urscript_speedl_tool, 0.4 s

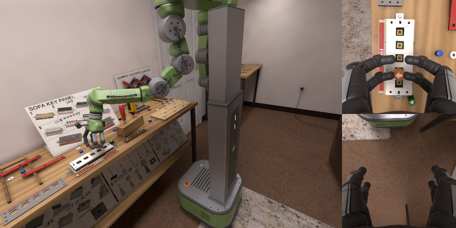R 439 691 1283, 1 100 0, -78 1 62, 126, tips 18 -74 147, 18 74 147, -18 74 147, -18 -74 147. L -435 447 627, -24 93 -29, -78 0 62, 15, tips 18 17 130, 18 -14 129, -18 -16 130, -18 17 130. Base. Camera 1330, -4 43 90, 100 9 0

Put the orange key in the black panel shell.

speedl(in_tool([0.000, 0.000, 0.000, 0.00, 0.00, 0.00]), a=5) # right
rq_move(0) # right
set_thumb([0.000, 0.000, 0.000]) # right
set_index([0.000, 0.000, 0.000]) # right
set_middle([0.000, 0.000, 0.000]) # right
set_ring([0.000, 0.000, 0.000]) # right
speedl(in_tool([-0.017, 0.003, 0.034, -0.02, -0.02, 0.04]), a=5) # left
rq_move(225) # left
set_thumb([0.000, 0.000, 0.000]) # left
set_index([0.000, 0.000, 0.000]) # left
set_middle([0.000, 0.000, 0.000]) # left
set_ring([0.000, 0.000, 0.000]) # left
set_base([0.000, 0.000, 0.000])
